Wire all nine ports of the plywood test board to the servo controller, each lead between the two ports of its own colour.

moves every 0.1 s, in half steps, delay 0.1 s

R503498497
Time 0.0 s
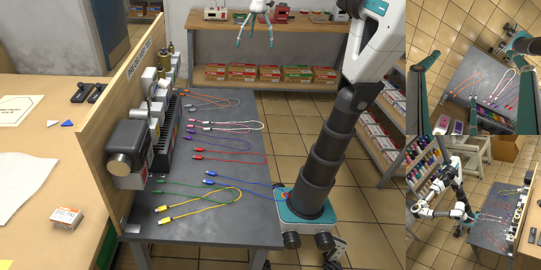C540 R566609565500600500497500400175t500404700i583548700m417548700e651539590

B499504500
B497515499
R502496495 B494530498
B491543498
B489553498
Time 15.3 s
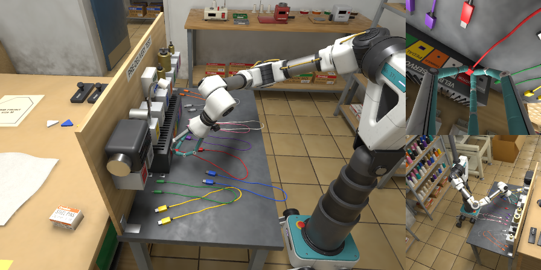C540 R476669426443582506494502400008t500480698i502504696m494503698e570619494

hold
hold
R502498499
Ri483480488m521470483
hold
Ri484480488m520470483
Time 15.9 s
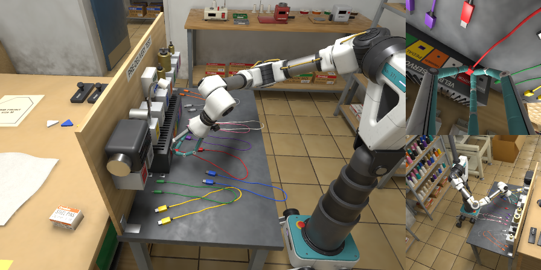C540 R476669426443582505494502400008t500480698i502504696m494503698e570619494

Rt500531488i483484489m521474484
Rt500515495i494491495m510488494
Rt500499500i502500500m498500500
Ri502500500m497500500
Rt500499500i503500500m497500500
R512486497i502500500m498500500
R524468496
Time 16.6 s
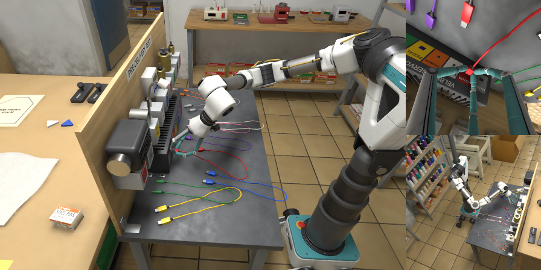C540 R476669426443582506494502400013t500477698i505505696m492505698e570619494

R533454514501500497500t500498500i501500500m499500500
R534452542500500496500i502501500m498501500
R528462577499500492500i509504502m492505501
R524476606497500488500t500500501i510505503m492505502
R528488619498500486500t500502501i508504502m494504501
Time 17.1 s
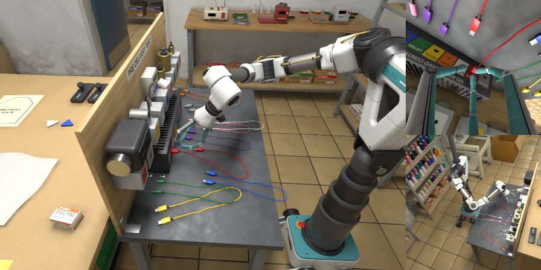C540 R482662433445583505494502400021t500475698i509507697m488507698e573616501

R541496620498498486500t500503501i504502501
R565504605497498484500t500503500m499501500
R589510585497498484500e575478578
R602514566500500485500i501500500e576478571
R604518554500500485500
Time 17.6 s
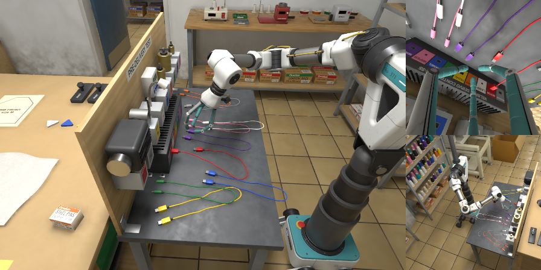C540 R494662458455589503495500400029t500479699i517511699m482510699e587612519

R587516553
R559514559499500492500
R534510561
R516506561
R506502543
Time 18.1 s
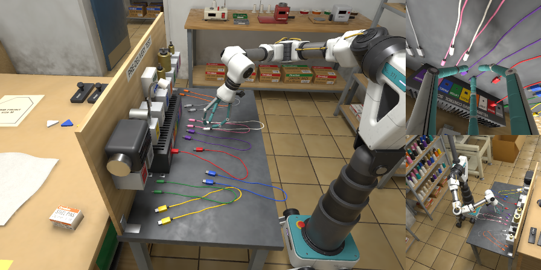C540 R511666471461592502495500400030t500479699i518511699m482511699e603607531

R504500523
hold
hold
R500500500501498502500
R496516502501494502500i499499500m501499500
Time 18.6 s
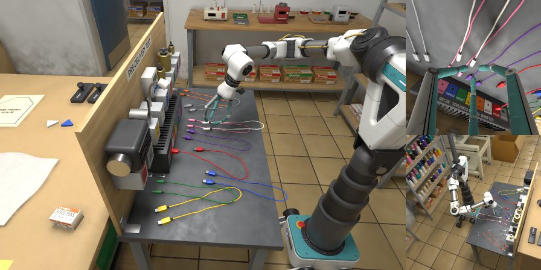C540 R512667477462592502495500400030t500479699i518511699m482511699e607605534

R493534503501488502500t500505499i494496498m506496498
R493544503501486502500t500502500i499499500m501499500
R495546502t500502500i498499500m502499500
R498542501500494500500t500505498i494496498m507496498
R500536496t500501500i499499500m501499500
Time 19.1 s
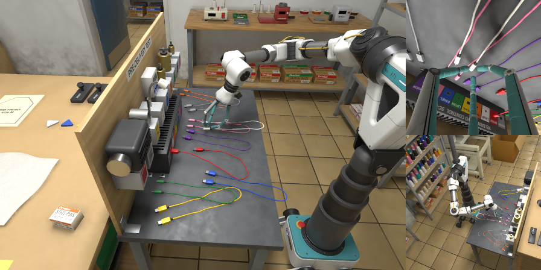C540 R510675478461592499502500400022t500482699i515509699m485508699e608607534

R501522488t500498501i503502501m497502501
R504510479i504503502
R505500476
R507500477
R511504486i502501501
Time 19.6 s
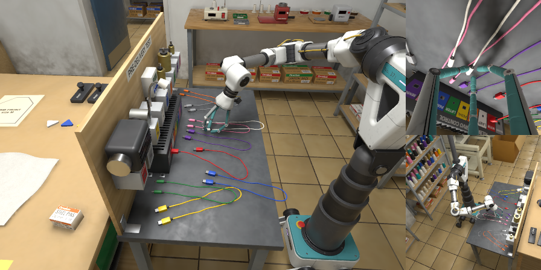C540 R510679475461592499503500400023t500481699i514508699m484509699e607609532

R517506494
R515506500
Ri506502502
Ri508502502
R504502498t500502500i503499502m502499500
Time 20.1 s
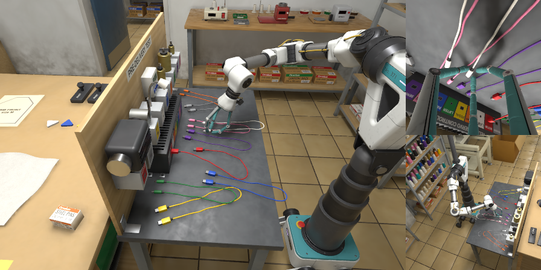C540 R512680474461592499503500400021t500481699i510508698m484509699e608610533

Rt500505500i500498502m504498500
hold
Rt500505500i499497501m504498500
Rt500505500i498497501m504498500
Rt500501500i498497501m499500500
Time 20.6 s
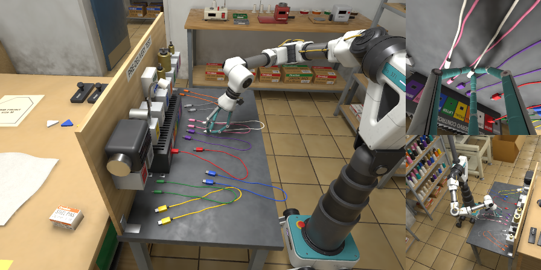C540 R513680474461592499503500400012t500486700i508506699m488508699e608610533

Rt500504499i498497499m503497499
Rt500509497i493494496m509494496
Rt500513496i488491494m514491495
Rt500513496m512492495
hold
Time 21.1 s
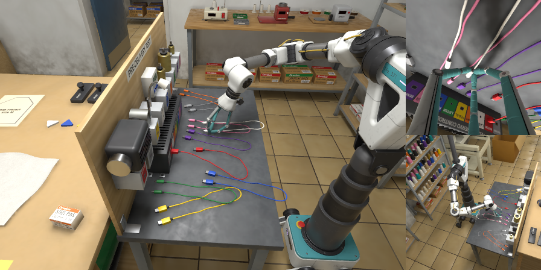C540 R513680474461592499503500400005t500487699i504505698m494506698e608610533

hold
hold
R503482497
R501462493
R494444483501500502500t500510497i493493497m507493497
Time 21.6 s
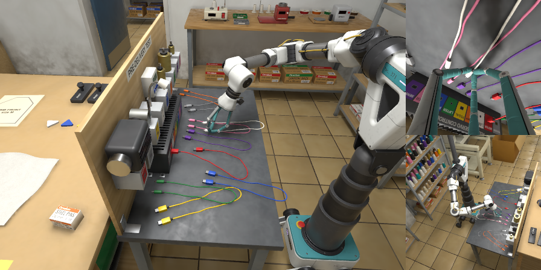C540 R513679474461592499503500400005t500488699i503505698m494506698e608609533

R489434470t500508498i495494498m505494498e473486494
R479432448499498503500t500504499m505497499
R468430429499498503500t500505499i492495497m507497498
R463440414500496504500t500499501i501500501m499502501
R473460435t500502501i498499501m502500501
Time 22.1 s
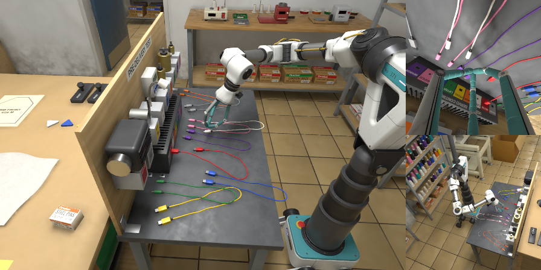C540 R508665464459591498504500400000t500493698i504502698m494502698e601608530

Rt500503501m502500501
R499494492t500504500m503499501
Rt500502499i497497499m503499499
Rt500506498i493495497m507496497
R504498505t500505498m506497497
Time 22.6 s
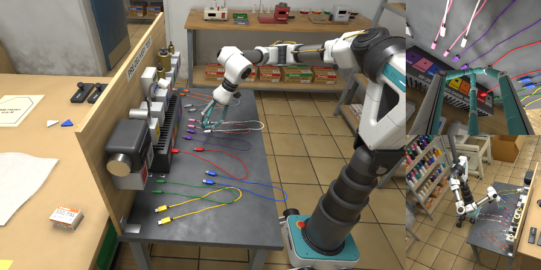C540 R505661458458591498505500400000t500494700i505503700m494503700e594610525

R514498520500496500500t500499499i500499498m500500499
R524498544501492497500t500489500i509505499m492505500
R535502568500490496500t500485500i514507500m488508500
R538510575500488496500m489507500
R529524559498490496500i506504500
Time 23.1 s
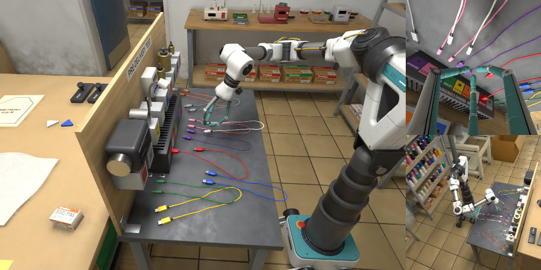C540 R509662467460592496510500400023t500481700i515508699m485509699e600607530

R518530536499492498500m498501500
R508522514
hold
hold
hold
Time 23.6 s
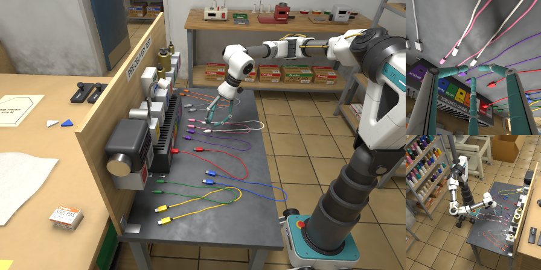C540 R512667473461592494514500401030t500479699i518511699m482511699e608604535

R505518496t500503500i498498500m502498500
R508536494t500504499i496497499m504497499
R509546496502502499500t500502500i499499500m501499500
R507544497t500502499i497499499m503499499
R505540498t500506498i493496498m507496498
R505534496t500503501i498499501m502499501
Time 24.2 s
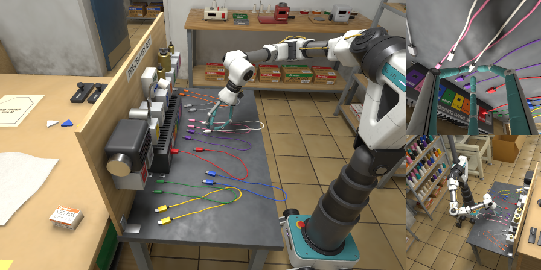C540 R513674473461592495513500401023t500482699i516509699m484509699e609607534

R503526497500500500500t500501500i498499500m502499500
R503520492t500498501i502501501m498501501
Ri501500501m499501501
hold
R501502497i504502502
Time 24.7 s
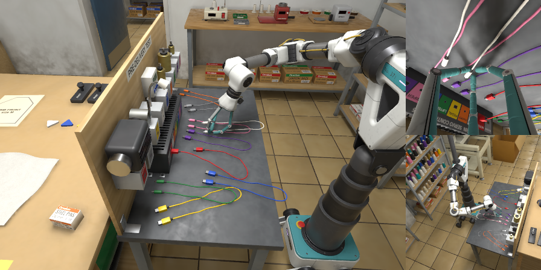C540 R514680472462592495513500401016t500484699i510506698m487507699e610609533

Rt500504501i499500502m504497500
Rm505497500
Rt500505500i499499502m505497500
Rt500506499i498498501m505497499
Rt500501499i498498501m500500499
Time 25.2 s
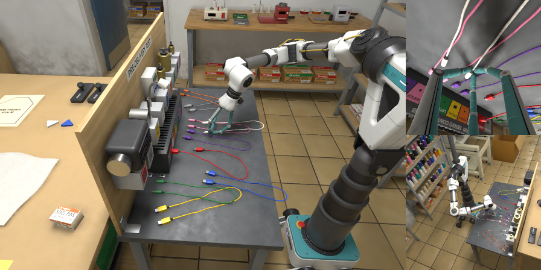C540 R514680472462592495513500401008t500488700i507505698m490506700e609609533

Rt500502499i501500500m502499499
Rt500506498i496497498m507495497
Rt500511496i492494496m512492495
Rt500513496i488492495m515490494
hold
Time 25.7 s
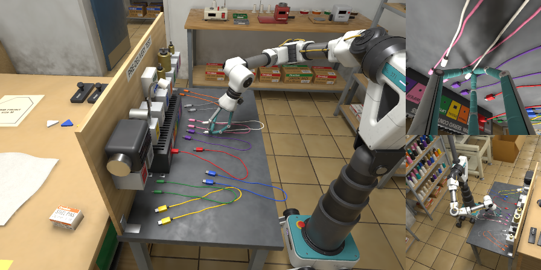C540 R514680472462592495513500401004t500489699i505504698m493506699e610609533

hold
hold
R501480497
R500460496
R493442485t500509497i491493496m508493497
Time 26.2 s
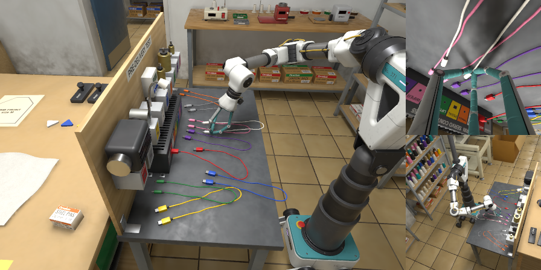C540 R514680472462592495513500401001t500491699i505504698m496504698e609609533

R489434470501502502500t500508497i493495497m506495497
R477430449499502503500e454496481
R467430432500504504500
R460436417500504504500
R456450408500504504500
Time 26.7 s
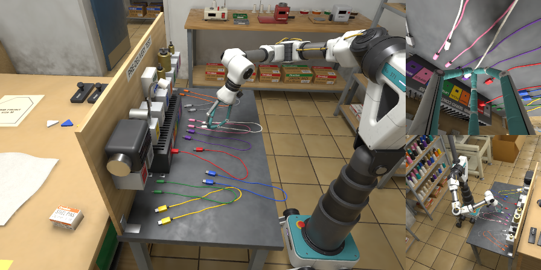C540 R510666465460592495512500401001t500491699i505504698m496504698e602608530

R454476402500504504500
R452502403500504504500
R451524412500504504500
R453538425500504504500
R460540450500504504500
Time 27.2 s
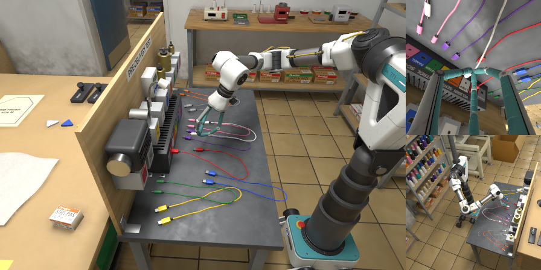C540 R499662445458590496509500400001t500491699i505504698m496504698e584614515

R468534473
R482520489
hold
R499500498
hold
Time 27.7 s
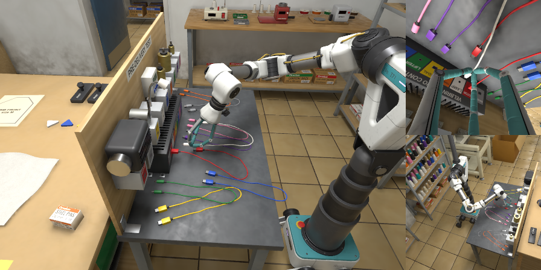C540 R492669438456590497507500400001t500491699i505504698m496504698e580618508

hold
hold
R487494499501500497500
R474494501501498493500
R465492500500498491500
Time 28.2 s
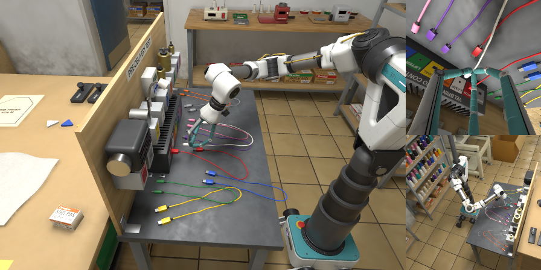C540 R491669438456590497507500400001t500491699i505504698m496504698e579618508

R467494500501498493500
R471494500
R474496501
R478498499
R479498498
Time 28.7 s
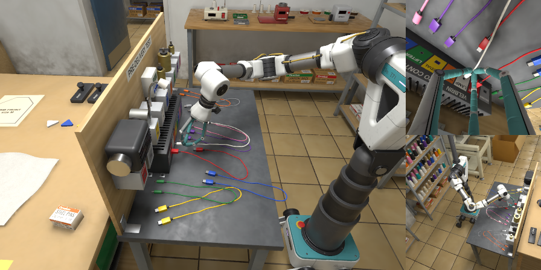C540 R484669439461592497508500400001t500491699i505504698m496504698e575616504

R486496498
Rt500506498i493495497m504494498
hold
hold
R490498502
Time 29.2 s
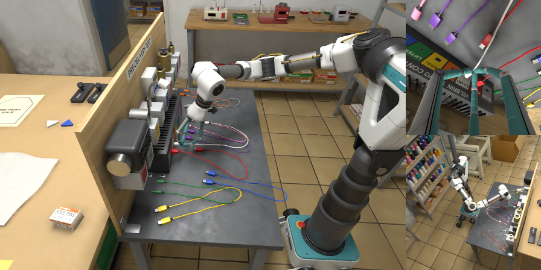C540 R482669439461592497509500400002t500491699i507505699m498505698e573616502

R485496505
R480496505
R477494502
hold
R485496500t500506498i489494496m502494499
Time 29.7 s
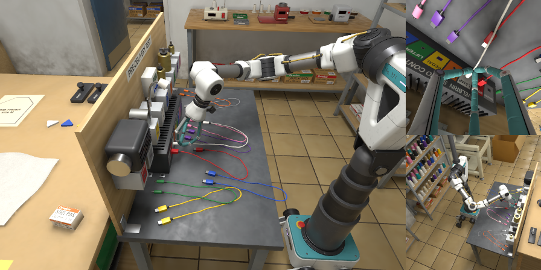C540 R480669439461592497509500400003t500492698i509505699m500505697e573615502

Rt500507498i487493495m503493498
hold
hold
R485500500
R487504499
R488504499
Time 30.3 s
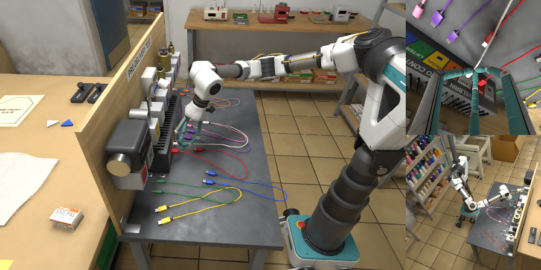C540 R480668439462592497508500400003t500492698i509505700m501506697e572615501

R494502496t500506499i489494496m501493499
R500498491t500507498i487493495m502493498
R508494488
R508494488m503493498
hold
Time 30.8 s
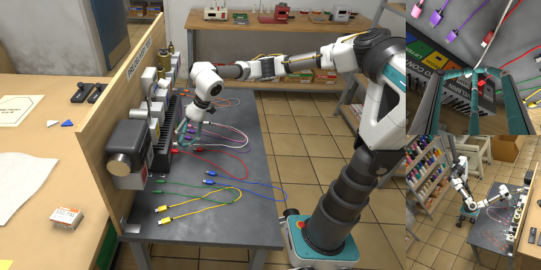C540 R480669439461592497508501400002t500491699i508504699m499504697e573616501

Ri489494496
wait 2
Rt500507497i491495496m503496498
Rt500502499i498499498m497500500
Rt500496500i505503500m490504502
Rt500494500i507505500m488505502
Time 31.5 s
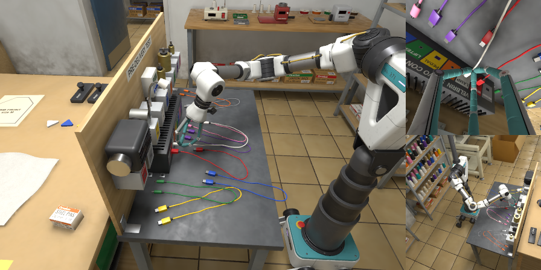C540 R481668438460592497508501400003t500489699i507504699m496503697e573616501

Rt500494501i507504501m491504502
hold
R509486500t500499500m499501500
R521470502
R529446502t500496500i504503500m496503500
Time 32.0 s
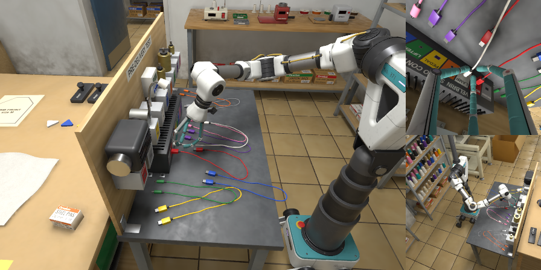C540 R481667438460592497508501400020t500483700i514508700m486508700e573616502

R531426501e499468522
R534420517
R537430549499500498500t500499500
R548458582i501500500
R553486603
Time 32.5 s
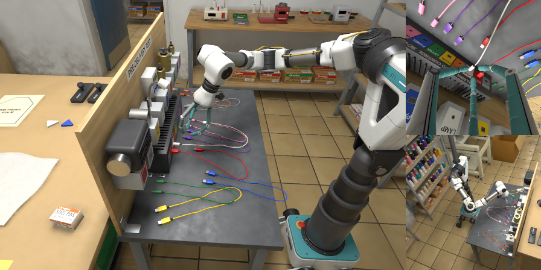C540 R489653443460592497508500400030t500479700i518511700m482511700e574610508

R557512612
R558522614
R558526614
R558526614
R557530611
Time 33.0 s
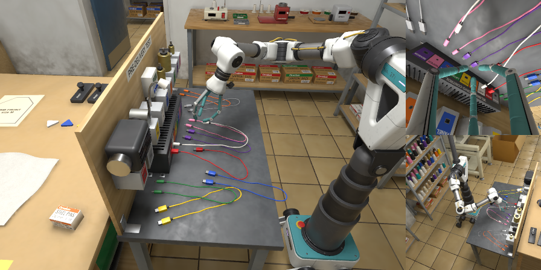C540 R501656469460592496509500400030t500479700i519511700m482511700e594607526

R553530608
R545536589499502498500
R532540560
R518536529
R507522510
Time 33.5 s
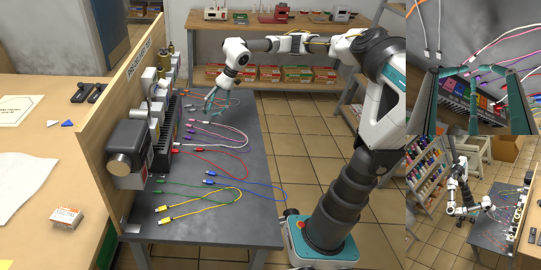C540 R511665489461592496508499400030t500479700i519511700m482511700e614601538

hold
hold
hold
R504518494502512499500t500503500i497498500m502498500
R507540492503522501500t500504499i495497499m505497499
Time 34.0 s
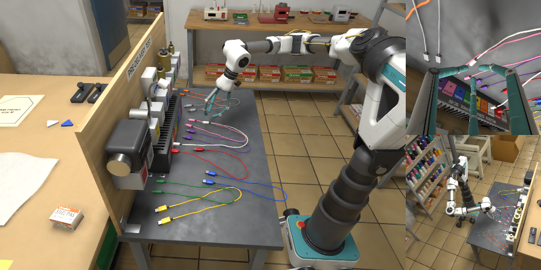C540 R511667490461592497507499400030t500479700i519511700m482511700e615601539

R508552490502524499500t500502500i498499500m502499500
R507550492500520500500
R505540491
R504532489t500503500i498499500m502499500
R501522487t500504499i496498499m505497499
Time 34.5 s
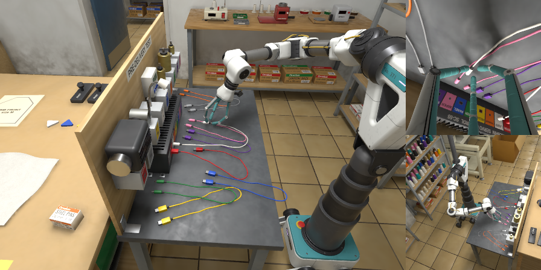C540 R512677489461592502493500400024t500482700i516509699m484509700e614605537

R500514485t500508498i490494497m510494497
R501506487t500501500i499499500m502499500
Rt500498501i503502501m497502501
Ri506503502
R501500497t500501501i502501502m502499501
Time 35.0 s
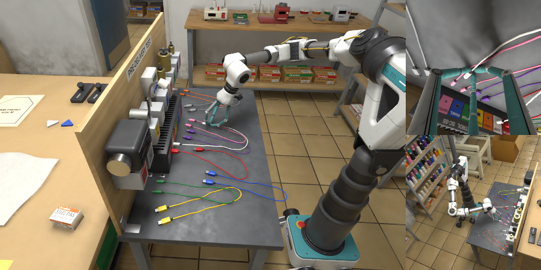C540 R512680487461592503493500400013t500486699i509505698m488507699e613607535

Rt500504500i499500502
Rt500505500m504497500
Rt500505500i498499501m505497500
Rt500499500i498498501m505497500
Rt500499500i497497501m505496500
